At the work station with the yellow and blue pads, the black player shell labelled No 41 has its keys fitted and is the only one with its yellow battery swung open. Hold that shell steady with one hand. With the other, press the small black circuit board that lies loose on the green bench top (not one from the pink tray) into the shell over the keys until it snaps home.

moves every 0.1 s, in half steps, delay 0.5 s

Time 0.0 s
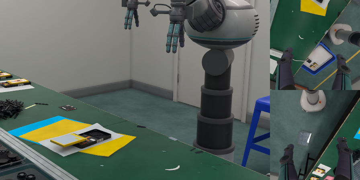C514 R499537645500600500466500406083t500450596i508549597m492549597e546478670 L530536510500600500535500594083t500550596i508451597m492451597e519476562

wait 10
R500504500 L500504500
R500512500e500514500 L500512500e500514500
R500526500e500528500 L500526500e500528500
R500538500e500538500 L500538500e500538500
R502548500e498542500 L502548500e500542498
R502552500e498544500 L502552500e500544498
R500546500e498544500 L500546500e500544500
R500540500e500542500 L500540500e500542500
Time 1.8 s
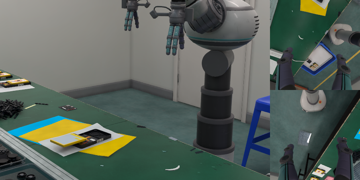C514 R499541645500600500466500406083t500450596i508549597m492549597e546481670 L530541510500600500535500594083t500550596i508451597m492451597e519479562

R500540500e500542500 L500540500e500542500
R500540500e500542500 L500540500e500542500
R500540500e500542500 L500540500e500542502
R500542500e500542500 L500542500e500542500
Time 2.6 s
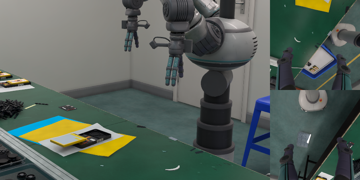C514 R499561645500600500466500406083t500450596i508549597m492549597e546500670 L530560510500600500535500594083t500550596i508451597m492451597e518497562

R500534500e502540500 L500534500e502540502
R500522500e504532501 L500522500e501532504
hold
hold
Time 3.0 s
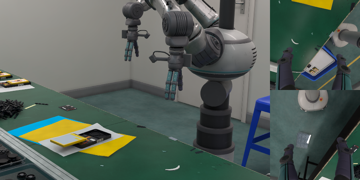C514 R499569645500600500466500406083t500450596i508549597m492549597e546509670 L530568510500600500535500594083t500550596i508451597m492451597e518506562

hold
hold
hold
L490502503500494500500t500498500i500502500m500502500
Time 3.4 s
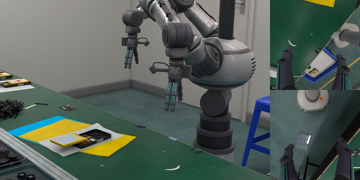C514 R499573645500600500466500406083t500450596i508549597m492549597e546515670 L530573510500600500535500594083t500550596i508451597m492451597e519513562

L477506505500488500500t500496501i500503501m500503501
L461508507500480500500t500483505i500513504m500513504
L446510509500472500500t500498500i500502500m500502500
L436512511500464500500t500491502i500507502m500507502
L432512513502462500500t500507497i500495498m500495498
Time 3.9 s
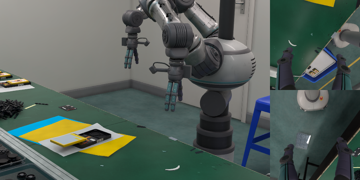C514 R499574645500600500466500406083t500450596i508549597m492549597e546515670 L529573510500600500534500594083t500550596i508451597m492451597e518513562

L430514513502462500500t500499500i500501500m500501500
L428514512500460500500t500488501i500510501m500510501e467538518
L428514512500460500500t500500499i500499499m500499499e470540516
L430514513500460500500t500507498i500495498m500495498e474536513
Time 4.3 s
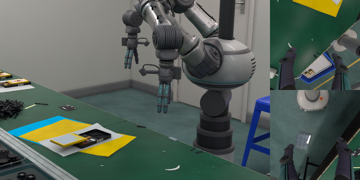C514 R499574645500600500466500406083t500450596i508549597m492549597e546515670 L518575512500600500514500599072t500541598i508458599m492458599e513517566

L430512513500460502500t500511497e479532509
L430512513502462502500e481532505
L430516513502462500500
L430518513500460500500
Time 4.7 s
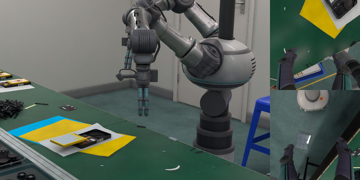C514 R499574645500600500466500406083t500450596i508549597m492549597e546515670 L505578515501600501489499599063t500536599i508462599m492462599e506525569

L432524513500460500500
L436528511500460500500
L442532508500462502500
L450536509500466502500
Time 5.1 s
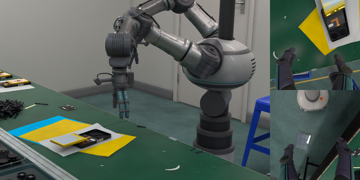C514 R499574645500600500466500406083t500450596i508549597m492549597e546515670 L488581518500600502458499591080t500546596i508455597m492455597e502532571

L463538507500474500500
L471536504500484500500
L479530503502492502500
L486524502
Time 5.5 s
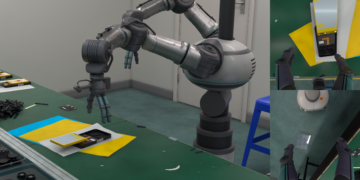C514 R499574645500600500466500406083t500450596i508549597m492549597e546515670 L474587520499600501434499575080t500546596i508455597m492455597e499539569

L494514501500500500500
hold
hold
L500498500
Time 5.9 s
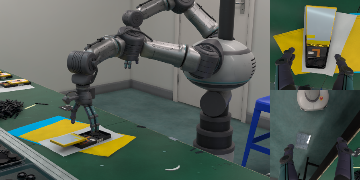C514 R499574645500600500466500406083t500450596i508549597m492549597e546515670 L467594521499600501425498566081t500546596i508455597m492455597e497545567

hold
hold
L501508496
L499518492
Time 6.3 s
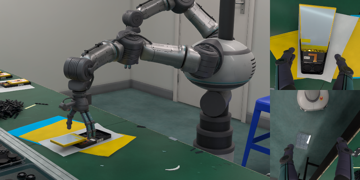C514 R499574645500600500466500406083t500450596i508549597m492549597e546515670 L466597522499600502424498565081t500546596i508455597m492455597e497546567

L499524492
L499526496498500500500e496520497
L498520498e496520499
L500514500
hold
L500502500
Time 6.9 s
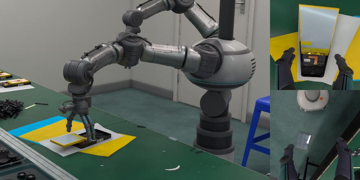C514 R499574645500600500466500406083t500450596i508549597m492549597e546515670 L466600520499600502424498565081t500546596i508455597m492455597e497548565

L500500500
hold
Lt500497500i500502500m500502500
Lt500494498i500505499m500505499
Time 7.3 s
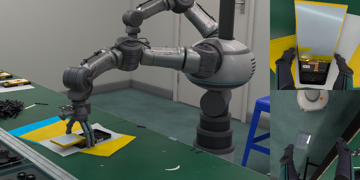C514 R499574645500600500466500406083t500450596i508549597m492549597e546515670 L465603520499600501424499565081t500546596i508455597m492455597e497551565

hold
Lt500496497i500505497m500505497
Lt500497497i500505495m500505495
Lt500494494i500505495m500505495
Lt500496500i500501501m500501501
Lt500491501i500503503m500504503
Lt500488503i500508504m500508504
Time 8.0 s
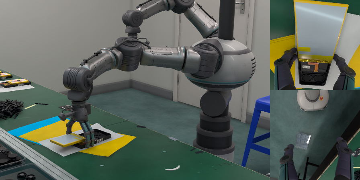C514 R499574645500600500466500406083t500450596i508549597m492549597e546515670 L465603520499600501424499565069t500541594i508460596m492460596e497551565

Lt500488501i500511502m500511502
hold
hold
Lt500488500
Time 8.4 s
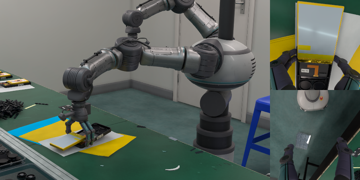C514 R499574645500600500466500406083t500450596i508549597m492549597e546515670 L466603520499600501424499565067t500539592i508460594m492461594e497551565

L501498504
L500498512
L501498524500502500500
L499498536500506500500
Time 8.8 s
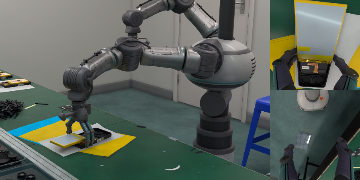C514 R499574645500600500466500406083t500450596i508549597m492549597e546515670 L466603520499600501424499565066t500539593i508462595m492462595e497551565

L500498546500516500500
L499498554500526500500
L498498558500534500500
L500498561500536500500
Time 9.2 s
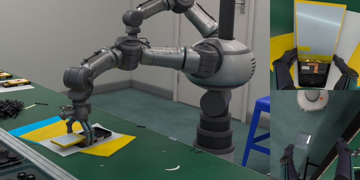C514 R499574645500600500466500406083t500450596i508549597m492549597e546515670 L466603524499600501425499566066t500538593i508462595m492462595e496550568

L500498563500538500500e507494555
L500498563500538500500
L500500563500538500500
L500500563502538500500
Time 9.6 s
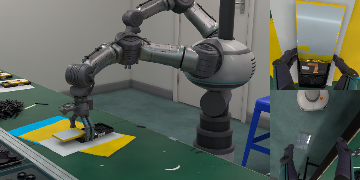C514 R499574645500600500466500406083t500450596i508549597m492549597e546515670 L465603534499600501437499578066t500539593i508462595m492462595e496547578

L500500563502538500500
L498498562500538500500
L498498560500536500500e516498543
L500500557500534500500e515502538
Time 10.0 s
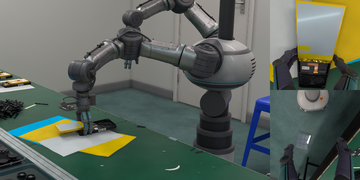C514 R499574645500600500466500406083t500450596i508549597m492549597e546515670 L465603549499600501464499593066t500539593i508462595m492462595e498545589

L499500548500530500500e514502532
L499500540500524500500
L500502530500518500500
L501500520500512500500
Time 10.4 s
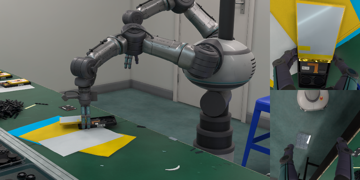C514 R499574645500600500466500406083t500450596i508549597m492549597e546515670 L465603560500600502488498599066t500539593i508462595m492462595e501544598

L500500512500506500500
hold
L500500500502502500500
hold
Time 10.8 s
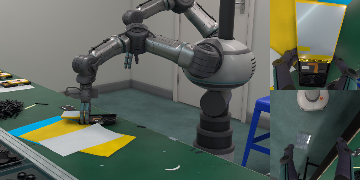C514 R499574645500600500466500406083t500450596i508549597m492549597e546515670 L465603570500600501508499600066t500538593i508462595m492462595e504544604

hold
hold
Lt500494500i500505500m500505500
L500502500t500501500i500500501m500500501
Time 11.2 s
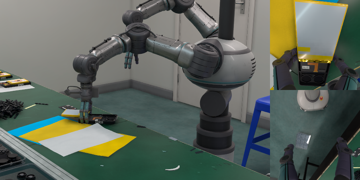C514 R499574645500600500466500406083t500450596i508549597m492549597e546515670 L464603571500600502510498599066t500539593i508462595m492462595e505544605

Lt500501501i500499501m500499501
Lt500501502i500499502
Li500499502m500499502
Lt500501501i500499501m500498501
Lt500504501i500494500m500495501
Lt500508502i500489500m500490500
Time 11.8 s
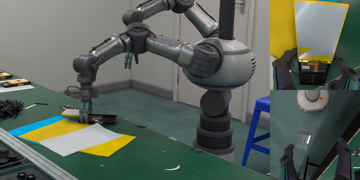C514 R499574645500600500466500406083t500450596i508549597m492549597e546515670 L464604571500600502510498599069t500540593i508460595m492461595e505544605

Lt500508501i500488499m500489499
Li500491498m500491498
hold
hold
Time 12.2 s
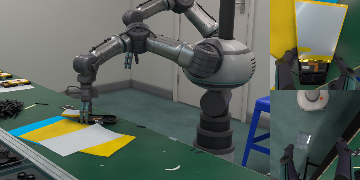C514 R499574645500600500466500406083t500450596i508549597m492549597e546515670 L464603571500600502510498599075t500543595i508458597m492457597e505544605

R499500496497506495500 L502480500t500498500i500503501m500502501
R495502489493512491500 L500460502500504500500t500494500i500509501m500508501
R492504483488522486500 L488446516498520500500t500491499i500512501m500512501
R489506476484530484500 L477446537498536500500t500490495i500512496m500513496
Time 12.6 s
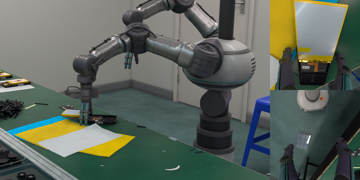C514 R499574645500600500466500406083t500450596i508549597m492549597e546515670 L464604571500600502510498599083t500550596i508447596m492447596e505544605

R486508472478536481500 L462466559498546500500t500490492i500511492m500511492
R484510468474540480500 L451490578498550502500t500492491i500511490m500511490
R484510468472540482500 L446502585500550502500t500494494i500505494m500504495e490528501
R484508468472540484500 L446506583500548500500t500496495i500504496m500504496
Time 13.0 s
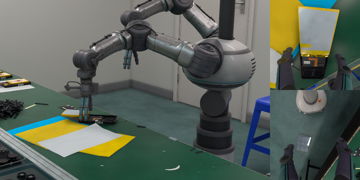C514 R498574642507599493454497411083t500450596i508549597m492549597e544517669 L463595573500600501520499598075t500543596i508457597m492457597e506540605

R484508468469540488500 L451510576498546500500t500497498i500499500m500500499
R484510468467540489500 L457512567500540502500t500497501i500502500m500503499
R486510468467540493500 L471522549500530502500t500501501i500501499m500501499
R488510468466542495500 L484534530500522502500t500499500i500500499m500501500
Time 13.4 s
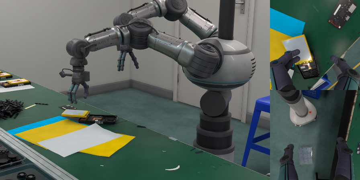C514 R495576635515594471430490429083t500450596i508549597m492549597e538524669 L452593589500600500553500585053t500533587i508469588m492469588e506542606

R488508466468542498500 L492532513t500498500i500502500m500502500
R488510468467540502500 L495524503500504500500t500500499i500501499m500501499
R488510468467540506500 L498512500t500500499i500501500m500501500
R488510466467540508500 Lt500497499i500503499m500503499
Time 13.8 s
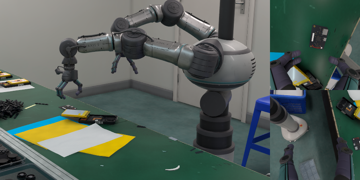C514 R491578628509584446412481456083t500450596i508549597m492549597e536528673 L445597602500600499574501568049t500531586i508471587m492471587e501550600

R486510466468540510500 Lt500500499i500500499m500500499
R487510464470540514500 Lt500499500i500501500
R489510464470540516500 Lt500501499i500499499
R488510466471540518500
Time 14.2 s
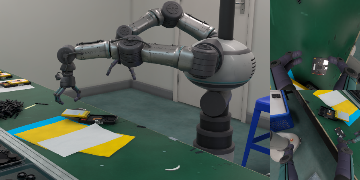C514 R489580621492570429404474486083t500450596i508549597m492549597e537530679 L444601603500600499576501565047t500530586i508471587m492472586e499554598

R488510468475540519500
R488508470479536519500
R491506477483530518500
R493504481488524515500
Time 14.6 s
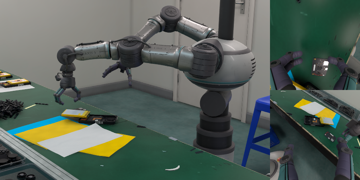C514 R486582613464550421408467521083t500450596i508549597m492549597e535537684 L444601603499600499576501565045t500529585i508472586m492472586e499554598

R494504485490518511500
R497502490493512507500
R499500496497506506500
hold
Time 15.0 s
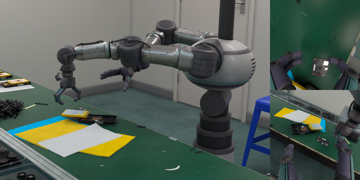C514 R483584607437530428423461551083t500450596i508549597m492549597e532552686 L444601603499600499576501565046t500529584i508472585m492472586e499554598

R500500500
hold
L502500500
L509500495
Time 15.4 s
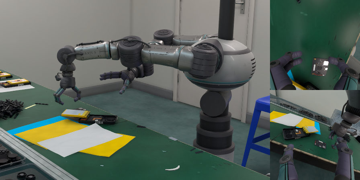C514 R482584605430524432430459558083t500450596i508549597m492549597e531558684 L444601603499600499576501565046t500529584i508472585m492472586e499554598

L520500489502502500500
L533502482502504500500
L540502475500504500500
L540504475
L535510479
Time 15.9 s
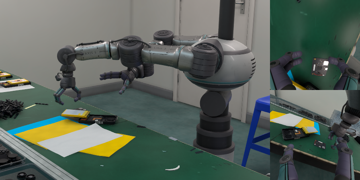C514 R482584605430524432430459558083t500450596i508549597m492549597e531558684 L445601602499600499576501565046t500529584i508472585m492472586e500553600

L522518487
L511522493500502500500e502496500
L505520497e497498495
L500512500e497500495
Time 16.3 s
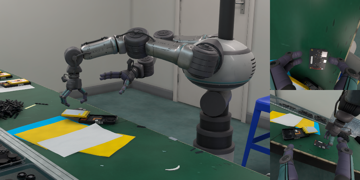C514 R482584605430524432430459558083t500450596i508549597m492549597e531558684 L453602597499600500577501563046t500529584i508472585m492472586e506547608

L500506500e499498496
hold
hold
Li500499501
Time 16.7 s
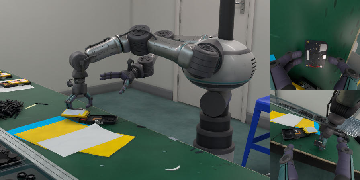C514 R482584605430524432430459558083t500450596i508549597m492549597e531558684 L455607596499600500578501563046t500529584i508472585m492472585e507546609

Lt500497500i500501500m500501500
L500504500t500494500i500505500m500505500
L500506500t500494500
Lm500505500
